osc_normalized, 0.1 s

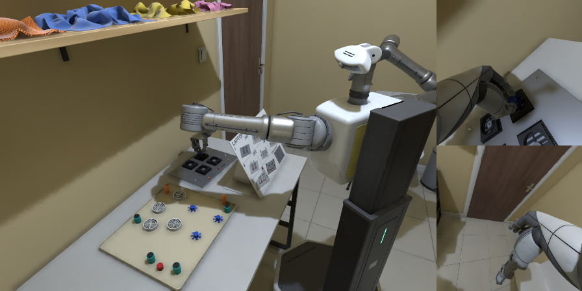R 427 -522 362, 0 0 -100, 100 0 0, 104, tips 9 -10 133, 25 112 135, 7 113 135, -11 113 131. L 675 381 53, 0 0 -100, -91 -42 0, 13, tips 16 -36 134, 26 -66 135, 7 -65 135, -11 -47 60. Base. Camera -539 856 819, 78 -38 -49, -46 -89 -5

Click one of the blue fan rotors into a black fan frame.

[0.000, 0.000, 0.000, 0.000, 0.000, 0.000, -1.00, 0.000, 0.000, 0.000, 0.000, 0.000, 0.000, 0.000, 0.000, 0.000, 0.000, 0.000, 0.000, -0.001, -0.003, -0.014, 0.000, 0.000, 0.000, 1.00, 0.000, 0.000, 0.000, 0.000, 0.000, 0.000, 0.000, 0.000, 0.000, 0.000, 0.000, 0.000, 0.000, 0.000, 0.000]
